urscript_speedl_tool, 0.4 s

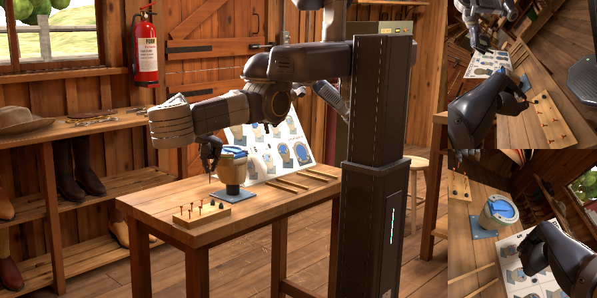R 155 381 1731, -9 99 10, -99 -10 4, 0, tips 21 44 80, 18 48 125, 7 44 74, -10 40 66, -22 39 60. L -46 430 1429, -5 99 15, -74 7 -67, 0, tips 15 -38 125, 16 -56 126, 6 -45 65, -10 -42 58, -22 -41 53. Base. Camera 1394, 0 25 97, 100 1 0

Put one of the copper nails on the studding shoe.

speedl(in_tool([0.000, 0.000, 0.000, 0.00, 0.00, 0.00]), a=5) # right
rq_move(255) # right
set_thumb([0.000, 0.000, 0.000]) # right
set_index([0.000, 0.000, 0.000]) # right
set_middle([0.000, 0.000, 0.000]) # right
set_ring([0.000, 0.000, 0.000]) # right
set_little([0.000, 0.000, 0.000]) # right
speedl(in_tool([-0.120, -0.175, -0.116, 0.00, 0.00, 0.00]), a=5) # left
rq_move(255) # left
set_thumb([0.000, 0.000, 0.000]) # left
set_index([0.000, 0.000, 0.000]) # left
set_middle([0.000, 0.000, 0.000]) # left
set_ring([0.000, 0.000, 0.000]) # left
set_little([0.000, 0.000, 0.000]) # left
set_base([0.000, 0.000, 0.000])
